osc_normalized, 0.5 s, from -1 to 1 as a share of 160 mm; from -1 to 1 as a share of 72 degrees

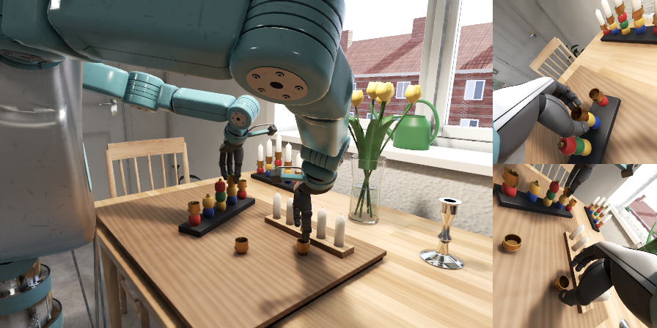R 511 -276 83, 0 0 -100, 64 76 0, 52, tips 15 13 124, 24 80 125, 7 81 125. L 540 31 126, 0 0 -100, -17 -99 0, 35, tips 16 -22 124, 24 -72 125, 6 -72 125. Base. Camera 19 -706 374, 60 77 -23, 79 -62 0

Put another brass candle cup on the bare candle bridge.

[0.000, 0.000, 0.000, 0.000, 0.000, 0.000, -0.08, 0.000, 0.000, 0.000, 0.000, 0.000, 0.000, 0.000, 0.000, 0.000, 0.001, 0.000, -0.004, 0.000, 0.000, -0.109, 0.83, 0.003, -0.053, -0.006, 0.000, 0.042, 0.000, 0.000, 0.044, -0.006, 0.000, 0.000, 0.000]
